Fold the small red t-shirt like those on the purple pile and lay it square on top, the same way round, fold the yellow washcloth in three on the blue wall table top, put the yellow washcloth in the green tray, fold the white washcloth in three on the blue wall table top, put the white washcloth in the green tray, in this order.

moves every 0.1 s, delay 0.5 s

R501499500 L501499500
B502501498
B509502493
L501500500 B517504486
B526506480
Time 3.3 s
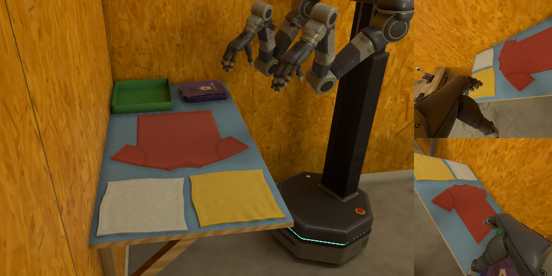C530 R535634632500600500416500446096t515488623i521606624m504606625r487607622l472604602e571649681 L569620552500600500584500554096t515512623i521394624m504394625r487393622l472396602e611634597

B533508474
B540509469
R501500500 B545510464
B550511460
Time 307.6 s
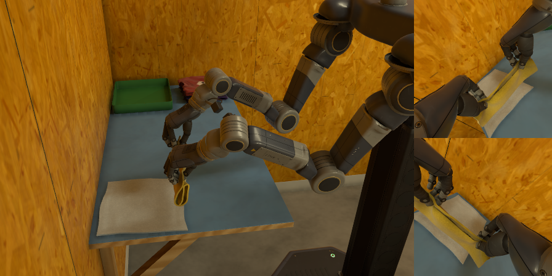C530 R477653506490599496404489474002t516536626i522552626m504554625r488545620l472549609e565648546 L484654469487597521596518477002t512456624i517441626m504439623r487443620l472443609e579648465

B515446488
B516442487
B517438486
B518436486
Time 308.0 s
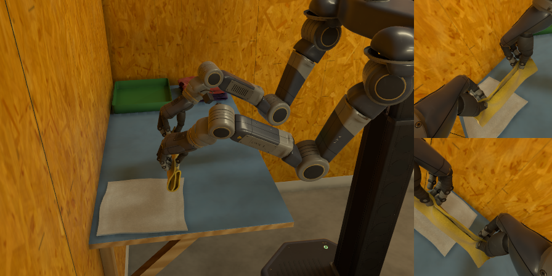C530 R469654530490599496403489477002t516536626i522552626m504554625r488545620l472549609e559648564 L475654492487597522595518474002t512456624i517440626m504439623r487443620l472443609e572648482

L501499500 B518434486
B518433485
B519433485
B519434485
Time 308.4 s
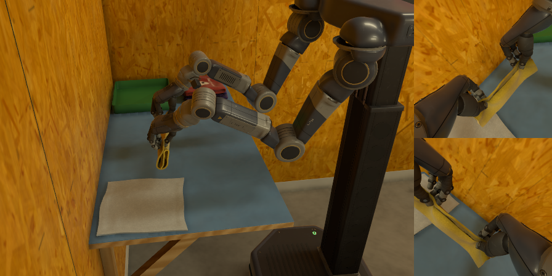C530 R461654557489599497403489481002t516536626i522552626m504554625r488545620l472549609e551648591 L465654520488597522594518471002t513456624i517440626m504439623r487443620l472443609e560648508

B518436485
B517438486
B516441487
B515445488
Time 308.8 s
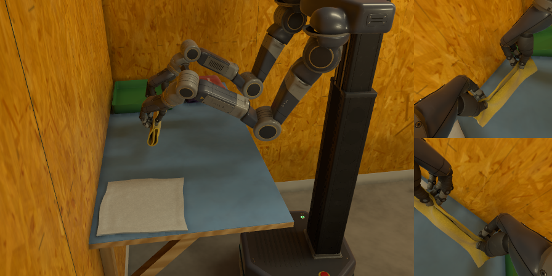C530 R451654594489599497402489485002t516536626i522552626m504554625r488545620l472549609e543648623 L453654556489597522592518467002t513456624i517440626m504439623r487443620l472443609e548648540

R501499500 B513450489
B512456490
B511462491
B509468493
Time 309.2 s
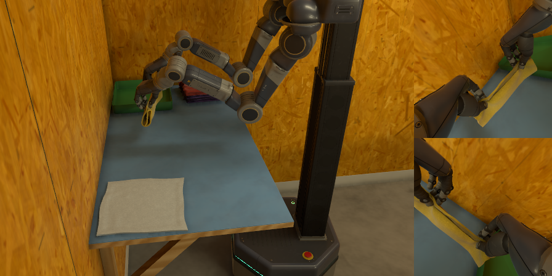C530 R443654632489599497401489490002t515536626i522552626m504554625r488545620l472549609e537648653 L443654594490597523591518462002t513456624i517440626m504439623r487443620l472443609e538648570

B507475495
B505482496
B503490498
hold
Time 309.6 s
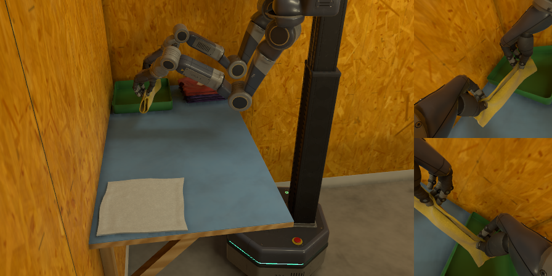C530 R439654653489599497401489493002t515536625i522552626m504554625r488545620l472549609e533648675 L439654616491597523590518460002t513456624i517440626m504439623r487443620l472443609e532648592

hold
hold
hold
hold
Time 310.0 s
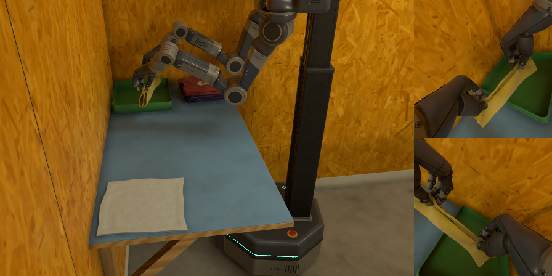C530 R438654664489599497401489494002t515536625i522552626m504554625r488545620l472549609e532648684 L437654626491597523589518458002t513456624i517440626m504439623r487443620l472443609e530648601

hold
hold
hold
R501499499 L501499499
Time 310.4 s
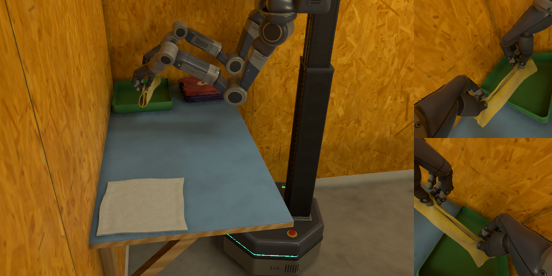C530 R438654663489599498401489494002t515536625i522552626m504554625r488545620l472549609e532648684 L437654625491597523589518459002t513456624i517440626m504439623r487443620l472443609e530648601

hold
hold
R501499501
hold
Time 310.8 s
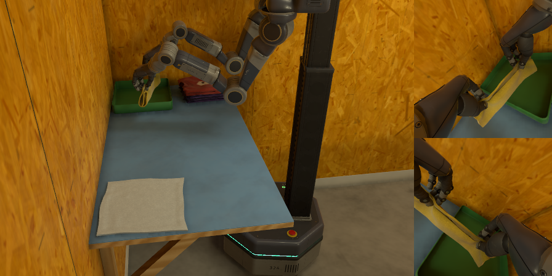C530 R438654663489599498401489494002t515536625i522552626m504554625r488545620l472549609e532648684 L437654625491597523589518459002t513456624i517440626m504439623r487443620l472443609e530648601

hold
R499499503 L499499503
R495499508500500501500 L496499507500500501500
R491499512501500502500 L493499511500500502500
R489499514501500503500 L492499513499500502500
R487499515501500503500 L490499515499500502500
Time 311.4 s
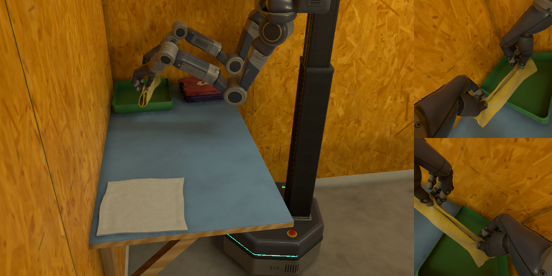C530 R438654663489599498401489494002t515536625i522552626m504554625r488545620l472549609e532648684 L437654625491597523589518459002t513456624i516440626m504440623r487443620l472443609e530648601

R486499515501500503500 L489499516499499503500
R485499516501500503500 L488498516500499503500
R484499517501500504500 L488499517500500503500
R483499518502500504500 L487499518499500503500
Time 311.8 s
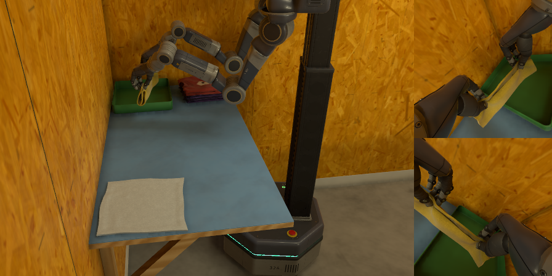C530 R433654668486599499401486494002t515536625i522552626m504554625r488545620l472549609e531647685 L433654631489597522589520458002t513456624i516440626m504440623r487443620l472443609e529647603

R483499518502500504500 L486499518499499503500
R482499518501500504500m501492496 L485499519499499504500
R481500519500500505500 L485501520499500505500
R479502519500500506500 L483502520500500506500
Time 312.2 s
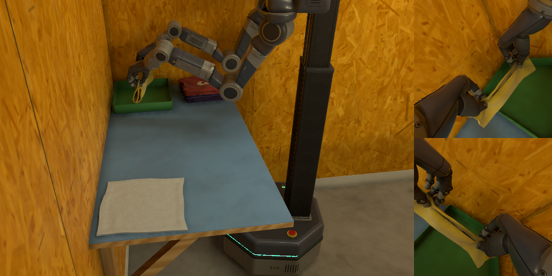C530 R426654675482598500402482493002t515537625i522552626m504554625r488545620l472549609e528646687 L428654637486596522588523459002t513456624i516440626m504440623r487443620l472443609e526645605

R478505520500500505500 L482505520500500507500
R479506518499500505500 L484507518499500507500
R482508515499500506500 L487509515499500506500
R487509509500500506500 L491510509499500506500
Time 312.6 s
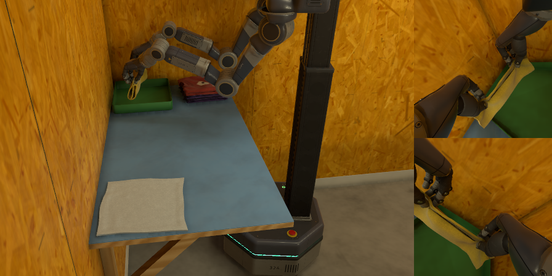C530 R416654684475597502403475493002t515537625i523553626m504554625r488545620l472549609e525644690 L419654647479596520587527459002t513456624i516440626m504439623r487443620l472443609e522641608

R493511504500500505500 L496512503500500505500
R497513501 L498514499500500503500
R498517499500500502500 L499516498500500502500
R499517499500500503500 L499517498500500502500
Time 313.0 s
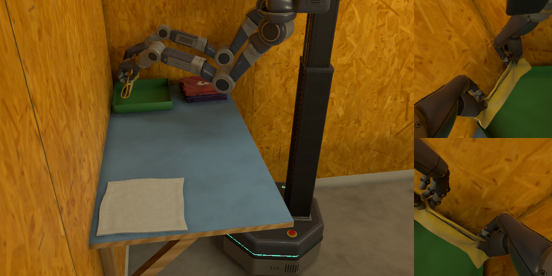C530 R407657691469595501405469493002t515537625i523553626m504555625r488545620l472549609e522641692 L412657654472594519585534459002t513456624i516440626m504439623r487443620l472443609e520639611

R500517499 L500516499500499502500
R501512500 L501511499
R501504500500500501500
hold
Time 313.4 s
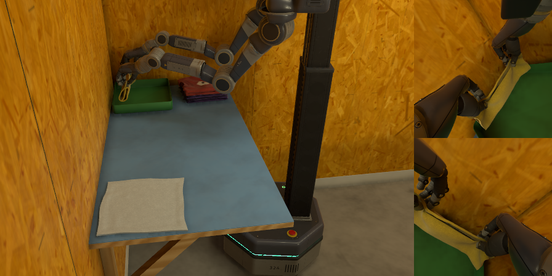C530 R404663692464593500407465493002t515537625i523553626m504555625r488545620l472549609e523642693 L410664655467593519583538458002t513456624i516440626m504439623r487443620l472443609e521640610

hold
hold
hold
R501500499 L501500499
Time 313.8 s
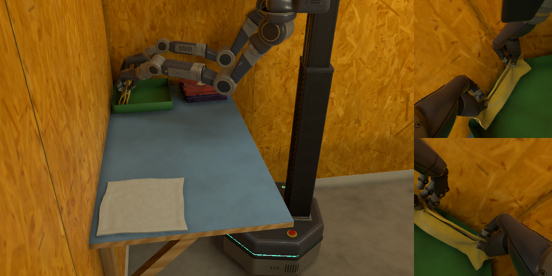C530 R404669692463593500407463493002t515537625i523553626m504555625r488545620l472549609e524643693 L410669655466592518582539459002t513456624i516440626m504439623r487443620l472443609e522641609

R501502499500499501500 L501503499500500501500
R502505500501498501500 L502506499500500502500
R502508500502498502500 L502509499499500502500
R502509500502497503500 L502510499499500502500
R503510500502497503500 L504510499500501502500
R505510500502497503500 L506510500501501502500
R509510501502497503500 L509510500502501502500
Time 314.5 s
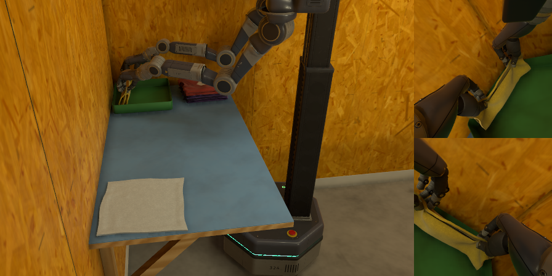C530 R404670692462592500408462492002t515537625i523553626m504555625r488545620l472549609e525643693 L410670655465592518582540459002t513456624i516440626m504439623r487443620l472443609e522641609

R513510502502497503500 L512509501
R515510501502497502500 L513509500501500501500
R514508502501498502500 L513508500501500501500
R513507501 L512507500500500501500
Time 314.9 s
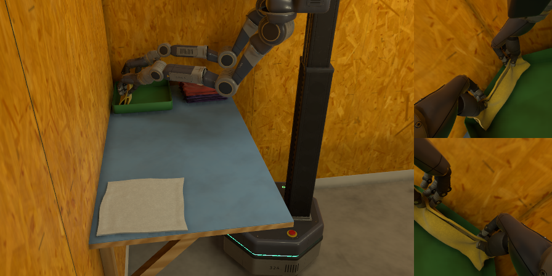C530 R405675692458591501410459486002t516537625i523553627m504555625r488545620l472549609e527645694 L411675655462591518580542458002t513456624i516440626m504439623r487443620l472443609e524643607

R512506501500500501500 L511506501500500501500
R510506502 L509504501500500501500
R508505501500500501500 L508504500
R505502500
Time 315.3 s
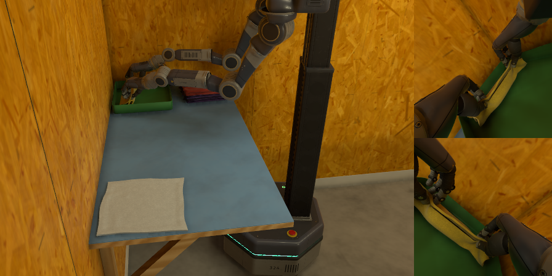C530 R410679693455589501412456482002t516537625i523553627m504555625r488545620l472549609e533649695 L416679655460589521579545458002t513456624i516440626m504439623r487443620l472443609e529647606

L502500499
R501499500
hold
Lt506470484
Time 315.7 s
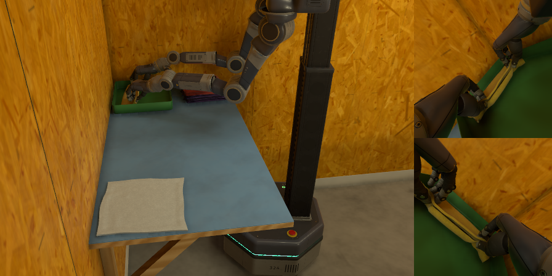C530 R414682693454589501412455482002t516537625i523553627m504555625r488545620l472549609e538651695 L419682656459589520579545458002t513456624i516440626m504439623r487443620l472443609e533649605

R502498500501500499500t502526488i497485494m500496497r500504501l499504501 L502498499500500499500t505480490i504517494m500502500r500498501l500498500
R502498500501500497500t500507496i498501499m500504499r499513502l499509501 L502498499500500497500t503499498i504505498m500499501r500495501l500493500
R502498500501500496500t500493499i499508499m500508500r499518502l500515500 L502498500501500496500t501513500i503497499m500497501r500492501
R502498499501500495500t500491500i500511500m500508501r500512501l500510500 L503498500501500495500t499515501i500495499m500497501r500494501l500493500
R502497499500500495500t500491500i500510498m500507501r500508500l501506499 L503497499501500495500t499514501
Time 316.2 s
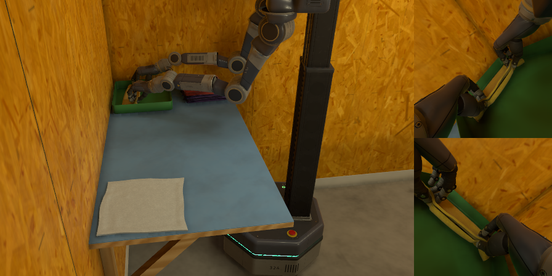C530 R415682693454589501413455482002t516537625i523553627m504555625r488545620l472549609e538651695 L420682656459589520579545458002t513456624i516440626m504439623r487443620l472443609e533649605

R502497499501500495500t500496500i500504499m500502500l501504500 L502496500501500495500t500506500
R502497500501500495500i500500499 L502497500501500495500t500501500
R502497499500500496500m500499500l500502500 L502498500500500496500
R502498499t500501500 Lt500499500
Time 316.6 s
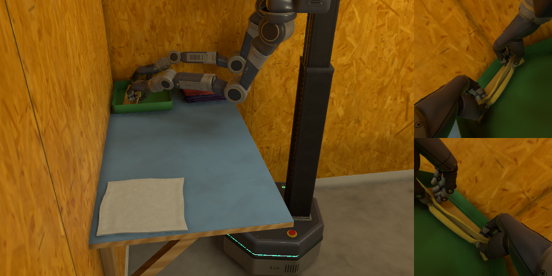C530 R415682694459591503410460481014t515533624i521561626m504562625r487561622l472563610e537651695 L421682656465591521581541459014t515466624i521438625m504437625r487436621l472436609e532648605

Li500501500
hold
hold
hold
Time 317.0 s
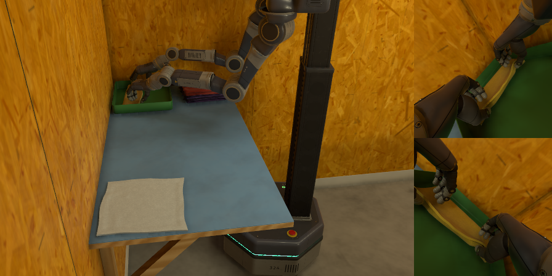C530 R416681694466594503407467481021t515529624i521565625m504565625r487565622l472566609e535649695 L421681656472593522584535459021t515472624i521435625m504436625r487435622l472433609e530647606

hold
hold
R502499499
hold
R501499499
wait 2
R503498500501500498500 L502499499501500498500
R505498500501500497500 L504498500501500497500
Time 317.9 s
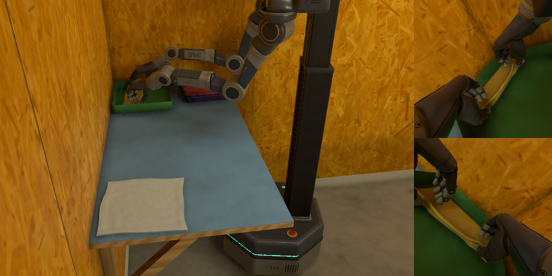C530 R417681694466594503407467481020t515529624i521565625m504564625r487565622l472567609e535650695 L422681656472593522584535459021t515471624i521436625m504436625r487435622l472433609e530647606

R506498500501500496500 L505497500501500496500
R507499500501500495500 L506498500501500495500
R508498501501500495500 L507497500501500495500
R510498501501500494500 L509498501501500494500
R513499501501500493500 L511499501501500493500
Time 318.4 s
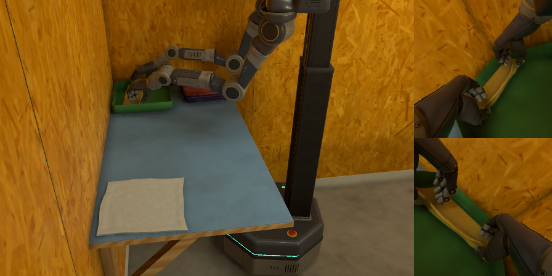C530 R418681694469595504406470481020t515529624i521565625m504564625r487565622l472567609e535649695 L423681656475594522585533459021t515471624i521436625m504436625r487435622l472433609e530647606

R514499502501500493500 L512499501501500493500e501498505
R516499502501500493500 L515499502501500493500
R517499502501500493500 L517499502501500493500
R514498501501500495500 L514498501501500494500
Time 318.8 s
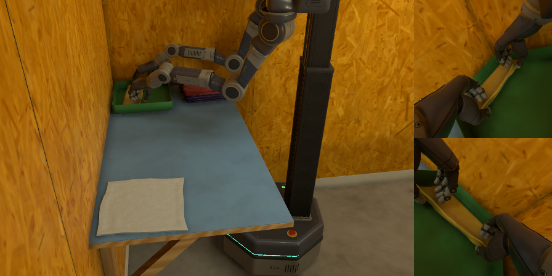C530 R422681694478597505404479481020t515529624i521565625m504564625r487565622l472567609e534649695 L426680657483596524588525460021t515471624i521436625m504436625r487435622l472433609e530646607

R509495499500500497500 L510497501501501495500
R505491497500500498500 L507492500
R503486497500500498500 L504487500500500499500
R503482497 L503483500
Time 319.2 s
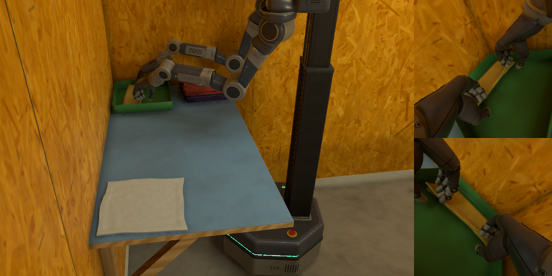C530 R428681695487599507403488480020t515529624i521565625m504564625r487565622l472567609e535650695 L432680658492596525590518460021t515471624i521436625m504436625r487435622l472433609e532647608

R503480498 L502480500500500499500
R502481498 L502480499
R501483499 L501483499
R501490499 L501491499
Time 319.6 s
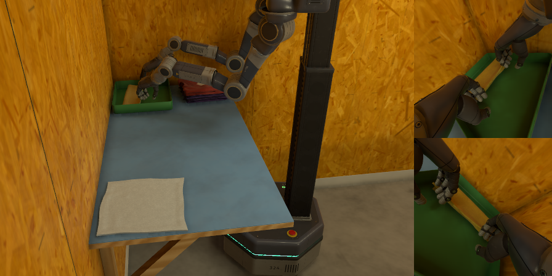C530 R431677695491599507402492480020t515529624i521565625m504564625r487565622l472567609e535649695 L435677658497596526591514460021t515471624i521436625m504436625r487435622l472433609e532647608

hold
L501499500
hold
hold
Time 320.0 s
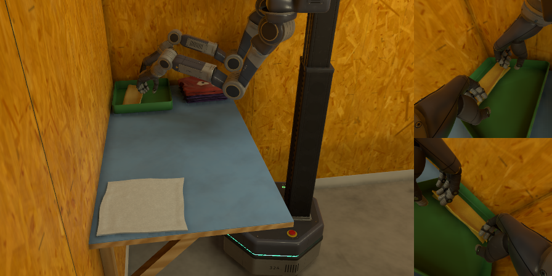C530 R431669694491599507402492480020t515529624i521565625m504564625r487565622l472567609e533648695 L435669658498597526591513460021t515471624i521436625m504436625r487435622l472433609e530646609

hold
R505498495500500499500t500495500i500505500m500505500r500505500l500505500 L503498493499499500500t500504500i500495500m500495500r500495500l500495500
R508497491499500499500 L506497486499498499500
R510497488498501499500 L507497482498497499500
R512497486497501499500 L508497479498497499500
R513496484497501499500 L509496477498497499500
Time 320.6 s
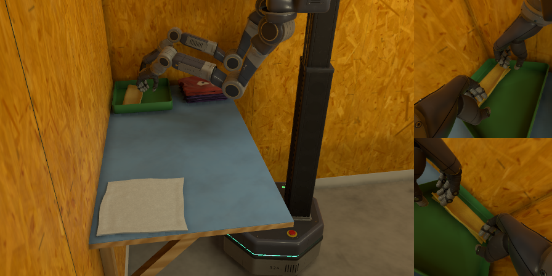C530 R431668694491599507402492480020t515529624i521565625m504564625r487565622l472567609e533648695 L436669658498597526591513460021t515471624i521436625m504436625r487435622l472433609e530645610

R513496483497502498500 L510497476497497499500
R514496483497502498500 L510496475497497499500
R515496482496501498500 L510496474497496498500
R516496482496501498500 L510496473496496498500
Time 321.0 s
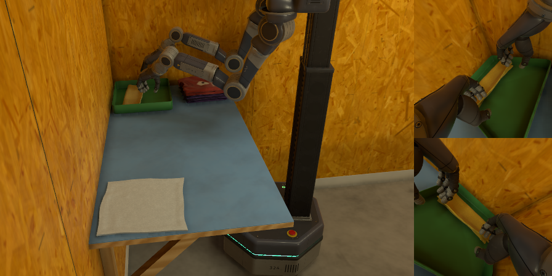C530 R435668689493600504402493482030t515525624i521570625m504569625r487570622l472571609e535650694 L438667651498597523592511463029t515475624i521431625m504431625r487430622l472428609e533647607

R515496482496501498500 L510496473496497499500
R514496483497501499500 L509496474497497499500
R514496484497502499500 L509496475497496498500
R513496485497502498500 L509496478497497499500
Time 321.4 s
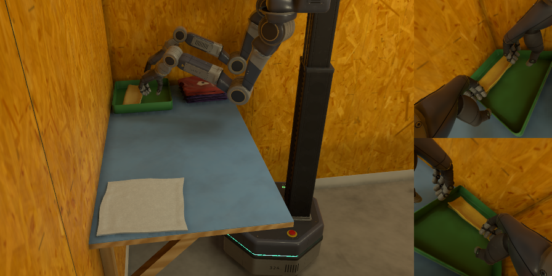C530 R441666682495600499401495484030t515525624i521570625m504569625r487570622l472571609e538651692 L442666640499598519594508468029t515475624i521431625m504431625r487430622l472428609e536650604

R512497486497501498500 L508497480498497499500
R511498488497500499500 L507498482498498499500
R508497490498501499500 L506498486498498499500
R505498494 L504498492
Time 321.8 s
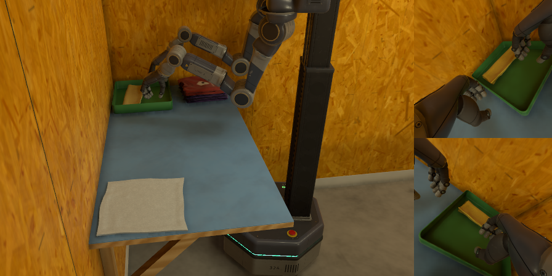C530 R448664674497600494401496487030t515525624i521570625m504569625r487570622l472571609e542653690 L446664628500599514596504473029t515475624i521431625m504431625r487430622l472428609e538652601

hold
hold
hold
hold
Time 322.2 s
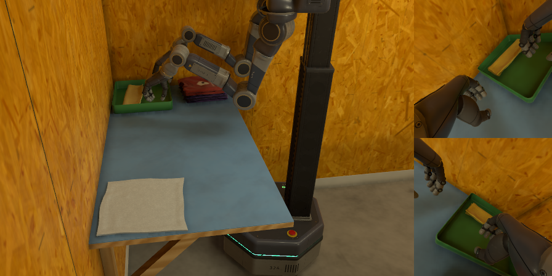C530 R452663669499599490401498489030t515525624i521570625m504569625r487570622l472571609e543653689 L449664620500599511597502476029t515475624i521431625m504431625r487430622l472428609e540653599

hold
B499504501
B498511502
B497519504
B496526506
B495533507
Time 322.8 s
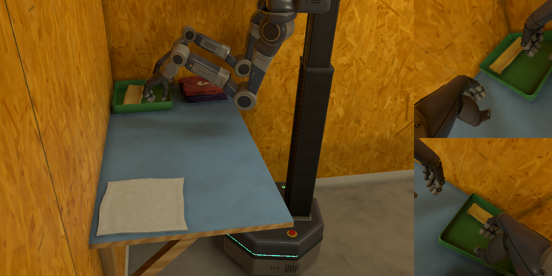C530 R452663668500599490401498489030t515525624i521570625m504569625r487570622l472571609e543653689 L449663620501599511597502477029t515475624i521431625m504431625r487430622l472428609e540653599

B494540509
B492546510
B491552511
B490556512
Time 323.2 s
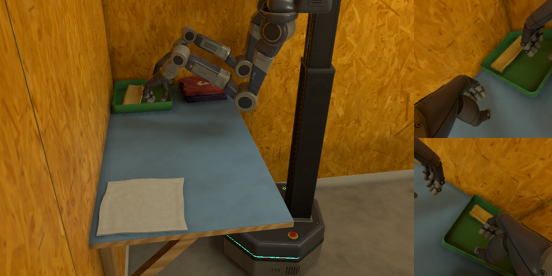C530 R453663662500599489401498488030t515525624i521570625m504569625r487570622l472571609e544653681 L450663613501599510597502477029t515475624i521431625m504431625r487430622l472428609e541653591

B490560514
B489564515
B489566515
B489567515
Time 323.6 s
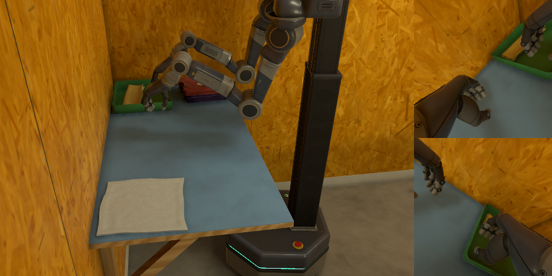C530 R454663639500599490401498485030t515525624i521570625m504569625r487570622l472571609e544653659 L453663590500599511598502480029t515475624i521431625m504431625r487430622l472428609e545653569

B488568515
B488569515
B489568515
B489565514
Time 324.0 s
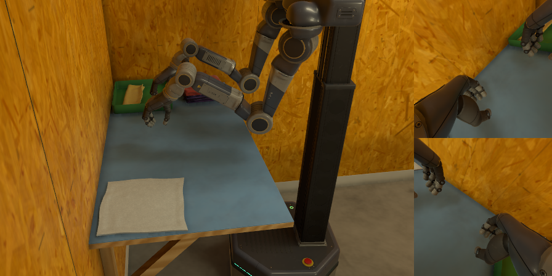C530 R457663605500599490402498481030t515525624i521570625m504569625r487570622l472571609e547653629 L458663556500599511599502485029t515475624i521431625m504431625r487430622l472428609e551653539

B489562514
B490559513
B491555512
B492550511
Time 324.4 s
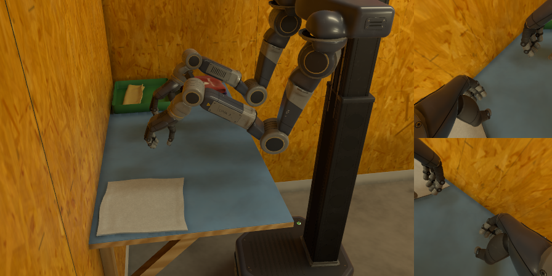C530 R462663568501599490403498476030t515525624i521570625m504569625r487570622l472571609e551653597 L466663519499599511599502489029t515475624i521431625m504431625r487430622l472428609e559653507

B493545510
R500500502499500500500 B493538508
B494531507
B496524505
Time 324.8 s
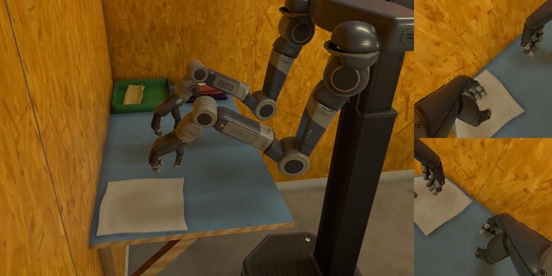C530 R469663535501600490404498472030t515525624i521570625m504569625r487570622l472571609e555653568 L474663487499599511600502493029t515475624i521431625m504431625r487430622l472428609e567653479

B498517504
B499509502
hold
R501499502
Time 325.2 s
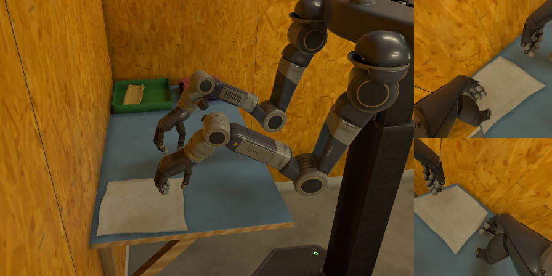C530 R474663512502599490405498470030t515525624i521570625m504569625r487570622l472571609e559653550 L480664464499599511600502496029t515475624i521431625m504431625r487430622l472428609e574653461

hold
hold
hold
hold
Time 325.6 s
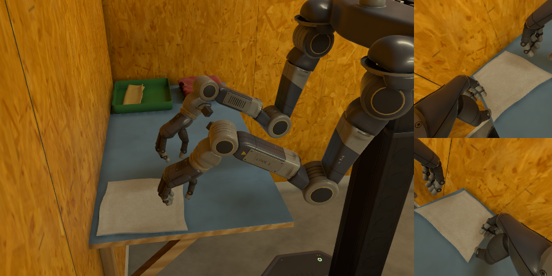C530 R475663505502599490405498469030t515525624i521570625m504569625r487570622l472571609e560653545 L483663457498599511600502497029t515475624i521431625m504431625r487430622l472428609e575653456

hold
hold
R503505500 L501505500
R505510499 L502511499500501500500
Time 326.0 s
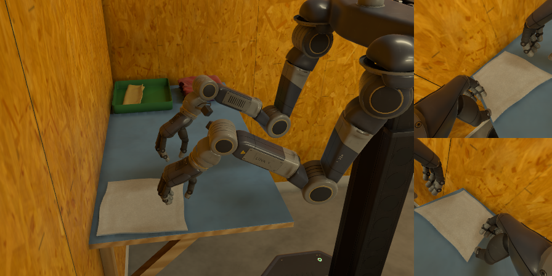C530 R475663506502599489405498469030t515525624i521570625m504569625r487570622l472571609e560653545 L482663458498599511600502497029t515475624i521431625m504431625r487430622l472428609e575653456

R506515498500501500500 L502515498
R505517497 L502517497500501500500
R505519498500501500500 L502519497
R505520499500502500500 L501520498500501500500
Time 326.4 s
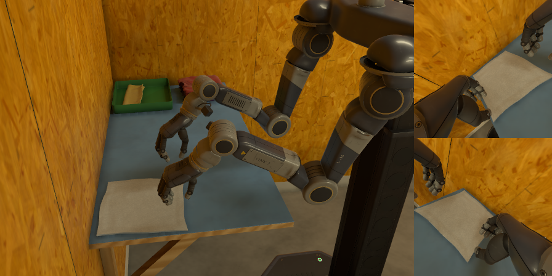C530 R475663506502599489405498469030t515525624i521570625m504569625r487570622l472571609e561654545 L482664457498599511600502497029t515475624i521431625m504431625r487430622l472428609e576653456

R505521499 L501521499
R504521500 L501520499500501501500
R503520500 L502519500
R502518500 L502518500
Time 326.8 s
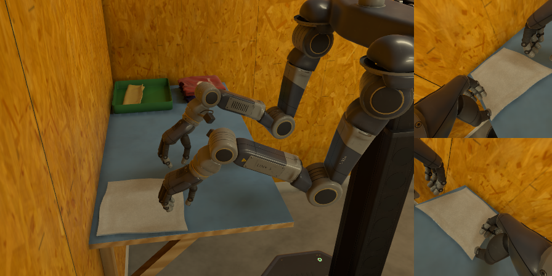C530 R478672505502599489405498470030t515525624i521570625m504569625r487570622l472571609e566655546 L483672456499599511600502496029t515475624i521431625m504431625r487430622l472428609e579654455

R502515500 L501516500
R502513501 L501513500
R501507501 L501506500
R501502501500501500500
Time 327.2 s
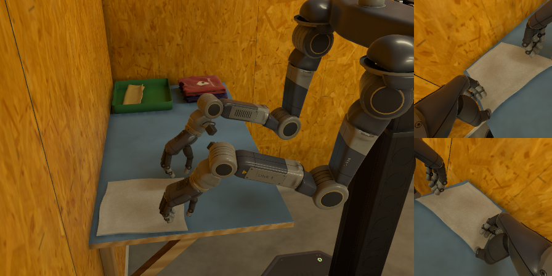C530 R479680504502599489404499471030t515525624i521570625m504569625r487570622l472571609e571656547 L483680456499599511600502494029t515475624i521431625m504431625r487430622l472428609e583655453

hold
Lm500499501
Rt500504500i500497500m500497500r500496500l500496500 Lt500495500i500503500m500503501r500504500l500504500
Rt500505500m500496500r500495500l500495500 Li500504500m500504500r500505500l500505500
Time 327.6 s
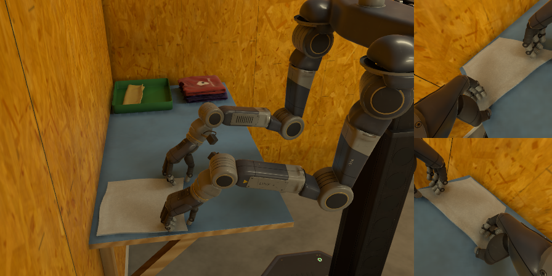C530 R479686504501599489404498471030t515525624i521570625m504569625r487569622l472571609e573657548 L483686456498599511600503494029t515475624i521431625m504431625r487431622l472428609e585656453

Ri500496500r500495500l500495500 Lt500495500i500504500m500504500r500505500l500506500
Rt500504500i500496500m500496500r500494500l500494500 Lt500496500i500504500m500504500r500505500l501506500
Rt500503500m500497501r500494500l500494500 Lt500496500i500504500m500504500r500505500l501506500
Rt500503500i500496500m500497501r500494500l501494500 Lt500496500i500505500m500504501r500505500l500506500
